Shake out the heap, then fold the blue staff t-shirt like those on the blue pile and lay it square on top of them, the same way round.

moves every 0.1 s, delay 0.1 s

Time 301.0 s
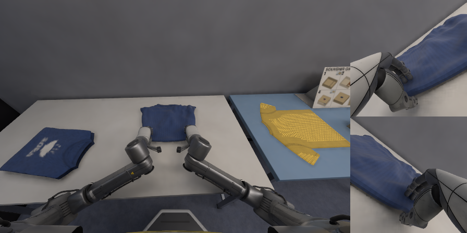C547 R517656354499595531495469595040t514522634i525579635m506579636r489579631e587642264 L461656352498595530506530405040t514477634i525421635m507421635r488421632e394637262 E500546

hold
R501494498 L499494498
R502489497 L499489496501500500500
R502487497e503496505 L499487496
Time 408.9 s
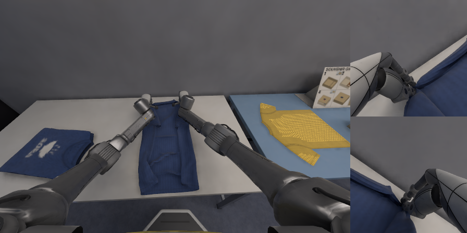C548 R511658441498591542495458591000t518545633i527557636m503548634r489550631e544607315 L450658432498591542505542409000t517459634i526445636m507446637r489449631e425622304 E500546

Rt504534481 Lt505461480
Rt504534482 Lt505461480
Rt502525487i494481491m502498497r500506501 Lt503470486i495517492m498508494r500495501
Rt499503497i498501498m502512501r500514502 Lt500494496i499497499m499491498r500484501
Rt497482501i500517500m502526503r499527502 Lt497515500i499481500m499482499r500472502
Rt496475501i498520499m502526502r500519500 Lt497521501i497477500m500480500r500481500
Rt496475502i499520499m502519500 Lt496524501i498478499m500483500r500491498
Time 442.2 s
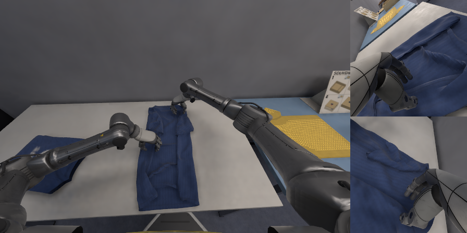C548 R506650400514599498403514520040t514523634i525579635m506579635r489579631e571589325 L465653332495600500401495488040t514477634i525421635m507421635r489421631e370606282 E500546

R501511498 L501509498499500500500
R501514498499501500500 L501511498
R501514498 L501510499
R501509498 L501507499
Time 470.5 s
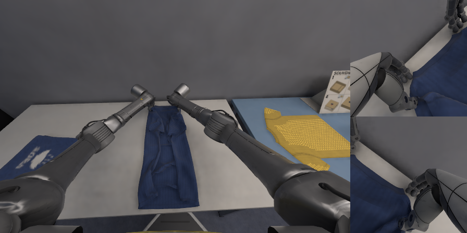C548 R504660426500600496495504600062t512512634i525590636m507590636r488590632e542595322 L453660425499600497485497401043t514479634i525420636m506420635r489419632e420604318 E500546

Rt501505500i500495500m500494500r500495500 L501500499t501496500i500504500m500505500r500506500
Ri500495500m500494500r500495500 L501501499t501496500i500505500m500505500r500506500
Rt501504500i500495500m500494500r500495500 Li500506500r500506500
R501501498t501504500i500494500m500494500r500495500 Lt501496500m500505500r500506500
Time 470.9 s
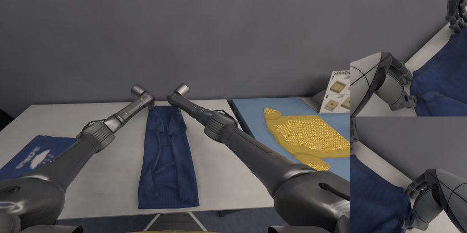C548 R504659426500600496495504600052t513515634i525584636m507583636r488584632e542595322 L453660425499600496485496401033t514475634i525426635m506426635r489427632e420604318 E500546

Rt501505500i500494500m500494500r500495500 Lt501496500i500506500m500505500r500506500
R501500498i500494500m500494500r500494500 Lt501496500i500506500r500506500
Rt501505500i500494500m500494500r500494500 Lt501495500i500506500m500505500r500506500
Rt501505500i500494500m500494500r500494500 Lt501495500i500506500m500505500r500506500
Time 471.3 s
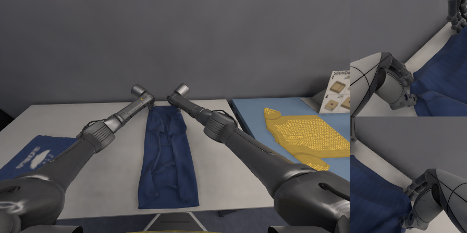C548 R504659426500600496495504600043t513517634i525577636m506575636r488577632e542595322 L453660425499600496485496401024t515473634i525433636m506432635r489435632e420604318 E500546

R502501498t501506500i500493500m500494500r500494500 Lt501495500i500506500m500505500r500506500
Ri500493500m500494500r500494500 Lt501495500i500506500m500505500r500506500
Rt501506500i500493500m500494500r500494500 Lt501494500i500507499m500505500r500506500
Rt501507500i500493500m500494500r500494500 Lt501494500i500507499m500505500r500506500
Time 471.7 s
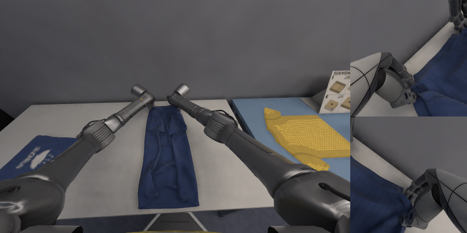C548 R504660426500600496495504600034t513519634i525570636m506569636r488571632e542595322 L453660425499600496485496401015t515469634i525439636m506437635r489441632e420604318 E500546

R501500498t501507500i500493499m500494499r500494500 Lt501494500i500506499m500505500r500505499
Rt501508500i500493500m500494500r500494500 L501501499t501493500i500505499m500505500
Rt501508500i500493500m500494500r500494500 Lt501492500m500505500
Rt501509500i500494500m500495500r500494500 L500501499t500498499m500505500
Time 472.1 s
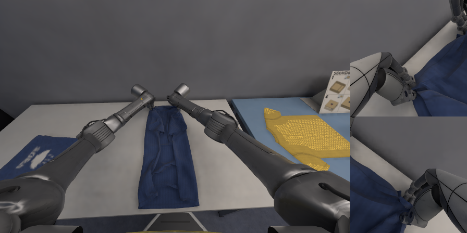C548 R504659426500600496495504600021t514523635i525561636m506561635r489562632e542595322 L453660425499600496485496401004t516465635i526446636m506444635r489448631e420604318 E500546

Rt502509499i500492498m500494499r500494500 L500501499t502486496i498507498m500503499
Rt502510499m500494499r500494500 Lt503476491i496513495m500505497
Rt501511498i499495499m500498499r500495499 Lt504468487i495517493m499507496
R501500498t502521495i497492497m500496498 Lt504470487
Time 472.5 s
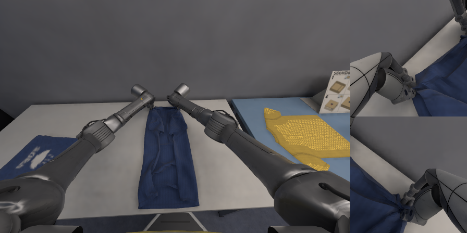C548 R504659426500600496495504600009t515528635i526553635m507554635r489555632e542595322 L453660425499600496485496401000t517460634i526447636m506449634r489449631e420604318 E500546

Rt503530490i496486494m499493496 Lt504470487i495517492
Rt503530489i496485493m499491496r500499500 Lt503470487i496518492
R501500498t503527489 Lt503471487
Rt503528489m499489495 Lt503471488
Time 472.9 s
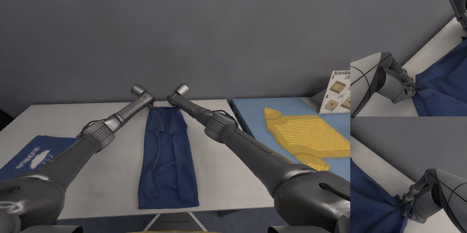C548 R504659426500600496495504600000t516536634i527550634m506555636r489552631e543595322 L453660425499600496485496401000t517459634i526446636m505452633r489449631e420604318 E500546

Rt503528489i496485493m499489495 Lt503471488
Rt503528489 Lt503472488
Rt503528489 Lt503472487m500504497
Rt503529489m500489495 Lt503472487
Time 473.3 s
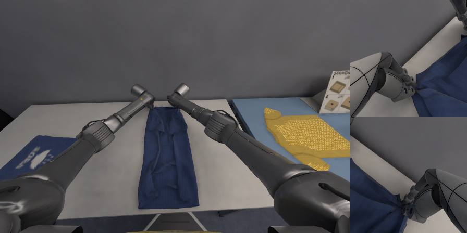C548 R504659426500600496495504600000t516536634i524550634m505554636r489551631e543595322 L453660425499600497485496401000t517457634i527446636m505452633r489449631e420604318 E500546

Rt503529488 Lt503472487
Rt503529488m501489494 Lt503472487m500504498
Rt503529488 Lt503472487
Rt503529488 Lt503472487
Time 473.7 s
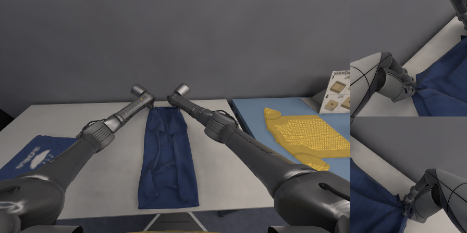C548 R504659426500600496495504600000t516536634i524550634m507553636r489551631e543595322 L453660425499600497485496401000t517457634i527446636m505452633r489449631e420604318 E500546

Rt503530488 Lt503472488
Rt503530488 Lt503472488
Rt503530488 Lt503472487
Rt503530488 Lt503472487
Rt503530488 Lt503472487
R501500498t503530488 Lt503472487
Rt503530488 Lt503472487
Rt503530488 Lt503472487
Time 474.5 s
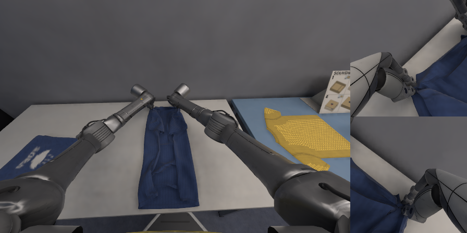C548 R504659426500600496495504600000t516536634i524550634m509554636r489551631e543595322 L453660425499600497485496401000t517457634i527445636m505452633r489449631e420604318 E500546

Rt503530488 Lt503472487
Rt503530488 Lt503472487
Rt503530488 Lt503472487
Rt503530488 Lt503472487
R501499498t503530488 Lt503472487
Rt503530488 Lt503472487
Rt503530488 Lt503472487
Rt503530488 Lt503472487
Rt503530488 Lt503472487
Rt503530488 Lt503472487
R501497496501499500500t503530488 L501499497t503472487
R502493493502498500500t503530488 L501494495501501500500t503472487
R503490491502497500500t503530488 L500490493502501499500t503472487
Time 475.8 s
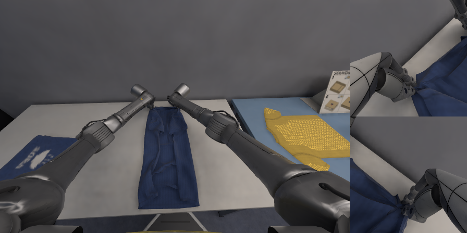C548 R504659426500600497494503600000t516536634i524550634m509554637r489551631e544596322 L453659425499600497485496401000t517457634i527445636m505452633r489449631e420604318 E500546

R503489490503496501500t503529488 L500486492503500499500t503472487
R502486486503496501500t503529488 L501483488503500500500t503472488
R503481478504496501500t503529488 L501479479504500500500t503473488
R503477472504497501500t503529488 L502475473505500499500t503473488
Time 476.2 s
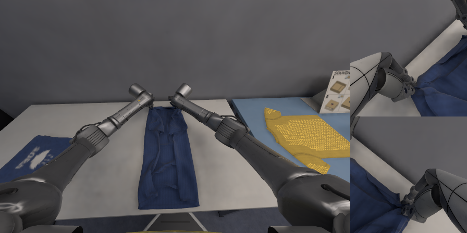C548 R505654421500600502489498599000t516536634i524550634m509554636r489551631e554601319 L453653420500600501484501401000t518456634i527445636m505452633r489449631e414606314 E500546

R504476470504497501500t503529488 L502474470504500499500t503473488
R503476471504496501500t503529488 L503475471504500499500t503473488
R504477471504496501500t503529488 L503475472504500499500t503473488
R503477471504497501500t503529488 L503476471504501499500t503473488
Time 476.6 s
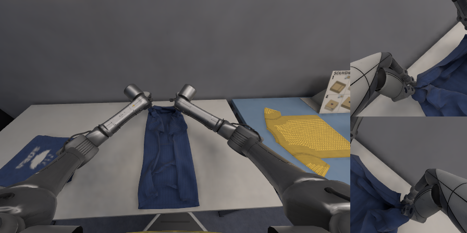C548 R506644409498600509484491598000t516536634i524550634m509554636r489551631e568608314 L454643409501600509485509402000t518456634i527445636m505452633r489449631e404612306 E500546

R503477471504497501500t503529488e521504492 L502475471504501499500t503473487
R503476471503496501500t503529488e520502493 L502475471504500499500t503473487
R503476471503496500500t503529488e518503493 L503475471504500500500t503473487
R503478472504497501500t503529488e515504493 L503476472503500500500t503473488
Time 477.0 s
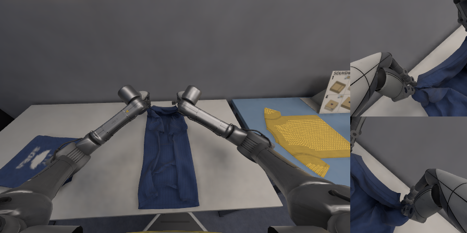C548 R507634398496599515479484596000t516536634i524550634m509554636r489551631e578612310 L454633397503599516484516402000t518456634i527445636m505452633r489449631e397615300 E500546

R503479474504498501500t503529488 L503477473503500499500t503473488
R503478475504499501500t503529488 L503478474504500499500t503473488e490500491
R502479475504499501500t503529488 L502478474504500499500t503473487
R502479475504499501500t503529488 L502478474504500500500t503473487
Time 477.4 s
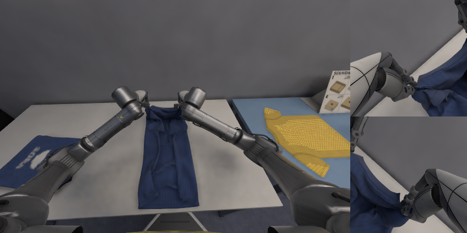C548 R508625387495597522477477595000t516537634i524550634m509554636r489551631e584614306 L455623387504597522485522404000t518456634i527445636m505452633r489449631e393617295 E500546

R503480475504499501500t503529488 L502478474504500500500t503473487
R503479475504499501500t503529488 L503478474504500500500t503473487
R502479475504499501500t503529488 L503478474504500499500t503473487
R503479475504499501500t503529488 L502478474504500499500t503473487
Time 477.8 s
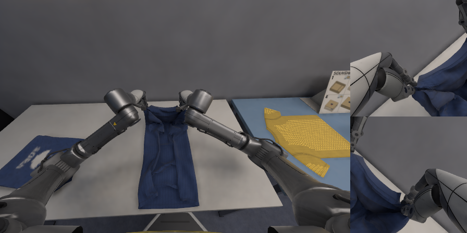C548 R509618379493596528476471593000t516537634i524550634m509554636r489551631e588616303 L456616377504596528485528405000t518455634i527445636m505452633r489449631e389617291 E500546

R503479475504499501500t503529488 L502478474504501500500t503473488m500505498
R502483481503499501500t503529488 L502484479503501500500t503474488
R501492490t503529488 L501492490t503474487
Rt503529488 L501497498t503473487
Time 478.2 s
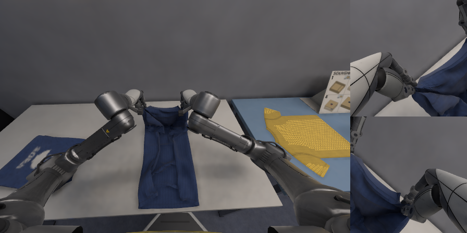C548 R510609369491594534476465591000t516537634i524550634m509554636r489551631e590617301 L456607368505594534485534407000t518455634i527445636m505452634r489449631e387618289 E500546

Rt503529488 L501499500500500500500t503473487
Rt503529488 Lt503473488
Rt503529488 Lt503473488
Rt503529488 Lt503473487
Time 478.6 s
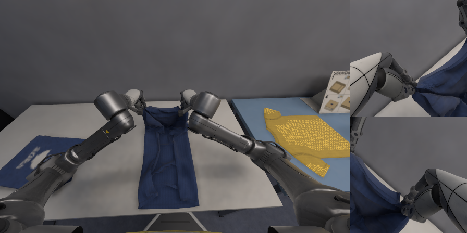C548 R510609369491594533475466591000t516537634i524550634m509554636r489551631e590617300 L456607367506594534485534407000t518455634i527445636m505452634r489449631e387618289 E500546

R500499499t503529488 Lt503473487
R499499500t503529488 Lt503473487
Rt503529488 Lt503473487
Rt503529488 Lt503473487
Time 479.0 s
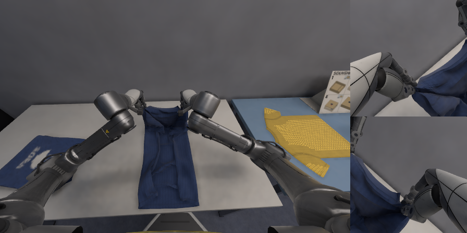C548 R509609369491594533475466591000t516537634i524550634m509554636r489551631e590617301 L456607367506594534485534407000t518455634i527445636m505452634r489449631e387618289 E500546

R501499499t503529488 Lt503473487
Rt503529488 Lt503473487
Rt503529488 Lt503473487
Rt503529488 Lt503473487
Rt503529488 Lt503473487
R500499499t503529488 Lt503473487
Rt503529488 L501499500t503473487
R501499500t503529488 L501499501t503473487 B499500500
R501499502t503529488 L501499501t503473487 B498500500
R501499502t503529488 L501499502t503473487 B496500501
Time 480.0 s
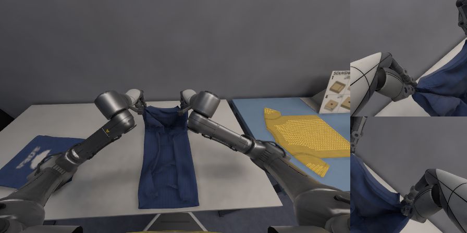C548 R509609369491594533475466591000t516537634i524550634m509554636r489551631e590617301 L456607368506594534485534407000t518455634i527445636m505452634r489449631e388618289 E500546

R501498503t503529488 L501498503t503473487 B495500501
R502498504t503529488 L501498504t503473487 B494500501
R502499506t503529488 L502499506t503473487 B493500501
R502499507500501500500t503529488e502496504 L502500508t503473487 B492500502
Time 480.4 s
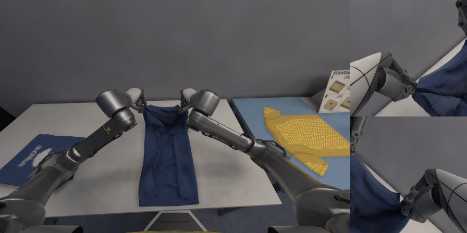C548 R510609372491594533475466591000t516537634i524550634m509554636r489551631e590616302 L457607370506594534485534407000t518455634i527445636m505452634r489449631e388618290 E500546

R503499507t503529488 L502499508t503473487 B491501502
R503499508t503529488 L502498509t503473487 B491501502
R503499509t503529488 L503498510t503473487 B490500502
R503499511t503529488 L503499511500501500500t503473487 B488500502
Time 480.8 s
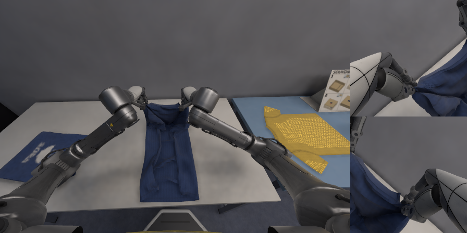C548 R511609375491594533476466591000t516537634i524550634m509554636r489551631e591614303 L458606374506594534485534407000t518455634i527445636m505452634r489449631e390617293 E500546

R504499511501501500500t503529488 L504500512t503473487 B487500502
R503498511t503529488 L503498511t503473487 B487500502
R503498512t503529488 L503498513t503473487 B486500503
R504499514t503529488 L504499515501501500500t503473487e503494508 B485501503
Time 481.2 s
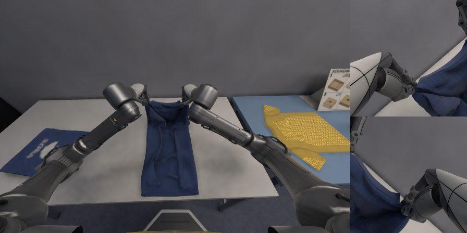C548 R512609381492594533477466591000t516537634i524550634m509554636r489551631e591613305 L459606379506594533484534407000t518455634i527445636m505452634r489449631e391616296 E500546

R504499514t503529488 L504499515t503473487 B485501503
R504499514500501500500t503529488 L503499514t503473487 B484500503
R504499514t503529488 L504499515t503473487 B484500503
R505498514t503529488 L505498516t503473487 B483501503
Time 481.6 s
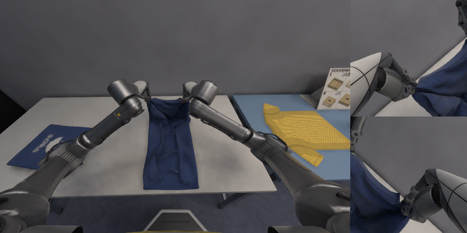C548 R514609387492594533477466591000t516537634i524550634m509554636r489551631e591611306 L461607386506594533483534407000t518455634i527445636m505452634r489449631e393613299 E500546

R505499515t503529488 L505499517500501500500t503473487 B483501503
R504499516501501500500t503529488 L504500516t503473487 B483500503
R504499516t503529488 L504498516t503473487 B483500503
R505499516t503529488 L505499517t503473487 B482501503
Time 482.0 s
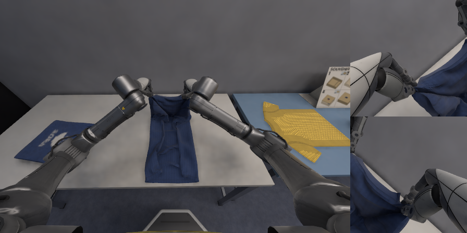C548 R515609394493594533478466591000t516537634i524550634m509554636r489551631e590609308 L463607394506594533482534407000t518455634i527445636m505452634r489449631e396611303 E500546

R505498515t503529488e500492506 L505498517501501500500t503473487 B482501503
R504498515500501501500t503529488 L504498516t503473487 B482500503
R505499516t503529488 L504498516t503473487 B482500503
R506499516t503529488 L505499517t503473487 B483500503
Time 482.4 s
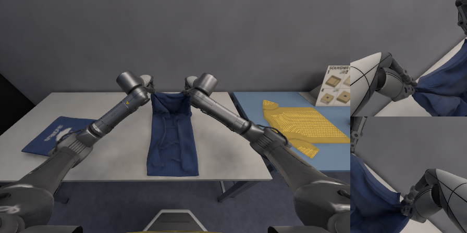C548 R517609401492594533479466592000t516537634i524550634m509554636r489551631e590607310 L464607401506594533481534408000t518455634i527445636m505452634r489449631e400609307 E500546

R505498515501501500500t503529488 L505499516501501499500t503473487 B483501503
R504499515t503529488 L504499516t503473487 B483501503
R503499514t503529488 L503498516t503473487 B483500503
R504498513t503529488 L504498515500500500500t503473487 B484500503
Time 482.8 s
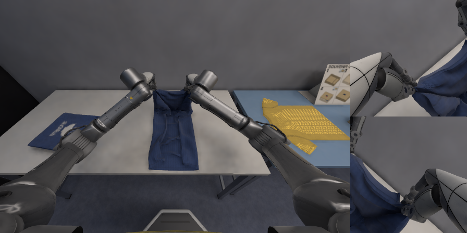C548 R519609407492594533480466592000t516537634i524550634m509554636r489551631e588604311 L466607408507594533481534408000t518455634i527445636m505452634r489449631e403607309 E500546

R505499513t503529488 L506498514t503473487 B485500503
R505499513501501500500t503529488 L505499514t503473487 B485501503
R504499513t503529488 L503499513501501500500t503473487 B486501503
R503499511t503529488 L503499512t503473487 B487500503
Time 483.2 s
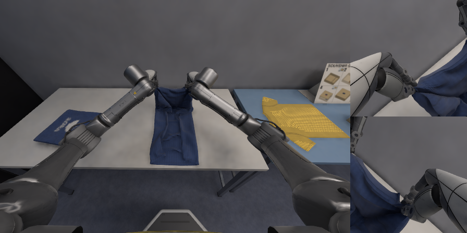C548 R521609414493594534481466592000t516537634i524550634m509554636r489551631e587602314 L468607416507594533480534408000t518455634i527445636m505452634r489449631e407604314 E500546

R503498510t503529488 L503499511t503473487 B487500502
R504499510t503529488 L504499511t503473487 B488500502
R504498509500501500500t503529488 L503498509t503473487 B489500502
R503499508t503529488 L502499509t503473487 B490500502
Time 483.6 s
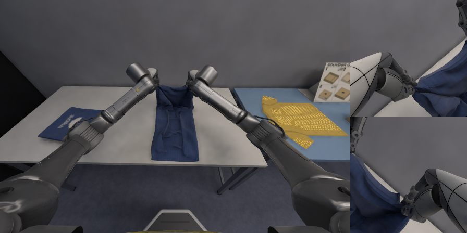C548 R522609419493594534481465592000t516537634i524550634m509554636r489551631e585601315 L470607421508594533480534408000t518455634i527445636m505452634r489449631e410602316 E500546

R502499508t503529488 L502499508500501500500t503473487 B491501502
R502498507t503529488 L503498507t503473487 B492501501
R502499506t503529488 L502499506t503473487 B493500501
R502499504t503529488 L502499504t503473487 B494500501
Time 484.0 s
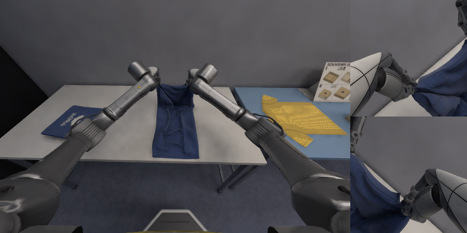C548 R523609423493594534482466592000t516537634i524550634m509554636r489551631e584599316 L470607424508594533479534408000t518455634i527445636m505452634r489449631e412600318 E500546

R502499503t503529488 L502498503t503473487 B495500501
R501499502t503529488 L501498503t503473487 B496500501
Rt503529488 Lt503473487 B497500501
R500498500t503529488 L500499500t503473487
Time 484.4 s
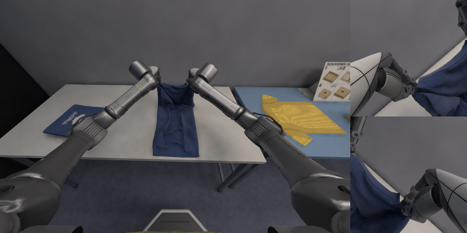C548 R524609425493594534482466592000t516537634i524550634m509554636r489551631e583598317 L471607427508594533479534408000t518455634i527445636m505452634r489449631e414599319 E500546

Rt503529488 Lt503473487
Rt503529488 Lt503473487
Rt503529488 Lt503473487
Rt503529488 Lt503473487
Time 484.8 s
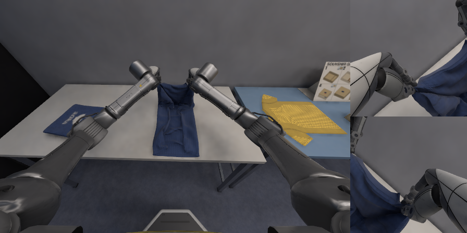C548 R524609425493594534482466592000t516537634i524550634m509554636r489551631e583598317 L471607427508594533479534408000t518455634i527445636m505452634r489449631e414599319 E500546

Rt503529488 Lt503473487
Rt503529488 Lt503473487
Rt503529488 Lt503473487
Rt503529488 Lt503473487
Rt503529488 Lt503473487
Rt503529488 Lt503473487
R500498498t503529488 L500498498t503473487
R501492491501500500500t503529488 L500492491501500500500t503473487
R502484482502500500500t503529488 L501484481502500499500t503473487
R502479475503501501500t503529488 L502478475503500499500t503473487
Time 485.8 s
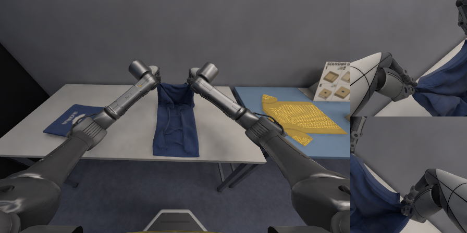C548 R524607423493594535482465592000t516537634i524550634m509554636r489551631e584598316 L471605424508594534479535409000t518455634i527445636m505452634r489449631e413599318 E500546

R502477474503501501500t503529488 L502477474503500499500t503473487
R501478475502500500500t503529488 L502477475503501500500t503473487
R502479476502500500500t503529488 L502478476503501500500t503473487
R502478476502501500500t503529488 L502478475502500499500t503473487
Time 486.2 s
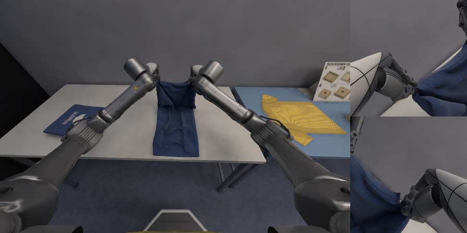C548 R525599414493592538483461590000t516537634i524550634m509554636r489551631e589600314 L472597416509592538479539411000t518455634i527445636m505452634r489449631e409601316 E500546

R501479476503501500500t503529488 L502479475502500499500t503473487
R501487475t503529488 L502487475t503473487
R501499475t503529488 L501498475t503473487
R501505476t503529488e509507491 L501505475t503473487
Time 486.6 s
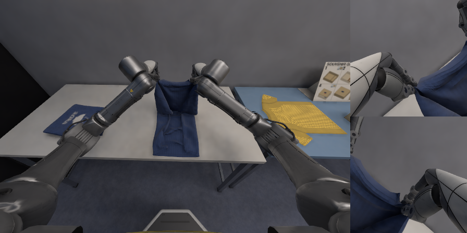C548 R526592403493590542484457589000t516537634i524550634m509554636r489551631e593601312 L473589405510590541479543412000t518455634i527445636m505452634r489449631e406603314 E500546

R500506476t503529488 L501507476t503473487
R500504483t503529488 L501504484t503473487
Rt503529488 L500501492t503473487
Rt503529488 Lt503473487
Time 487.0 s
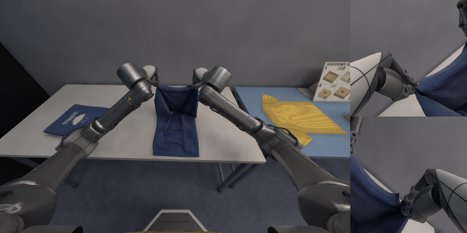C548 R526594395493590542484457589000t516537634i524550634m509554636r489551631e596604308 L473592397510590541479543412000t518455634i527445636m505452634r489449631e404607310 E500546

Rt503529488 Lt503473487
Rt503529488 Lt503473487
Rt503529488 Lt503473487
Rt503529488 Lt503473487
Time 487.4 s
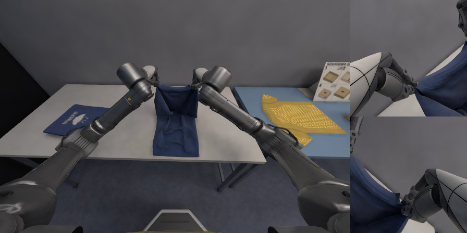C548 R526595396493591542483458589000t516537634i524550634m509554636r489551631e596604308 L473592397510591541479542412000t518455634i527445636m505452634r489449631e404607310 E500546

Rt503529488 Lt503473487
Rt503529488 Lt503473487
Rt503529488 Lt503473487
Rt503529488 Lt503473487
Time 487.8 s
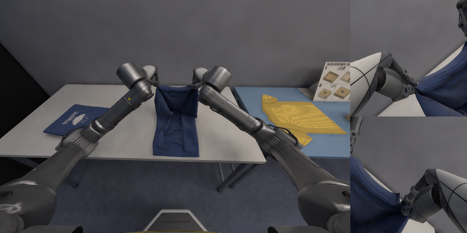C548 R526594396493591542483458589000t516537634i524550634m509554636r489551631e596604308 L473592397510591541479542412000t518455634i527445636m505452634r489449631e404607310 E500546

Rt503529488 Lt503473487
Rt503529488 Lt503473487
Rt503529488 Lt503473487
Rt503529488 L500499499t503473487
R500501496t503529488 L500501497t503473487
